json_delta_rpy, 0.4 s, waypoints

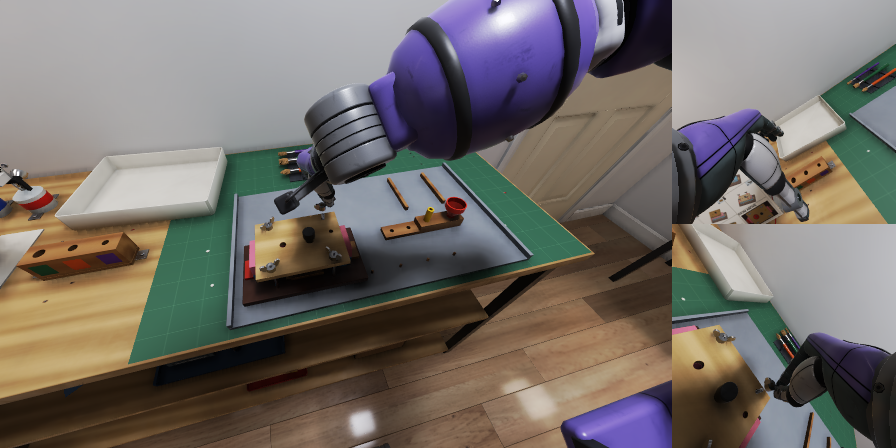R 502 -82 131, 16 -22 -96, 96 28 10, 0, tips 15 37 125, 17 50 125, 7 45 63, -10 43 56. L 477 353 328, 0 0 -100, -100 0 0, 96, tips 15 12 123, 21 -106 124, 4 -106 125, -13 -107 122. Base. Head -14 48. Camera 176 -19 424, 65 -16 -74, -24 -97 0

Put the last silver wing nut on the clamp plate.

{"right": {"position": {"x": -1.6, "y": -1.2, "z": -2.8}, "rotation": {"roll": -0.3, "pitch": 0.3, "yaw": -0.3}, "grip": 0.01, "thumb": {"thumb_x": 2.7, "thumb_y": 13.9, "thumb_z": -4.9}, "index": {"index_x": 1.3, "index_y": -6.5, "index_z": -3.1}, "middle": {"middle_x": 0.0, "middle_y": -0.9, "middle_z": -0.1}, "ring": {"ring_x": 0.0, "ring_y": 0.1, "ring_z": 0.0}}, "left": {"position": {"x": 0.2, "y": 0.0, "z": 0.0}}}
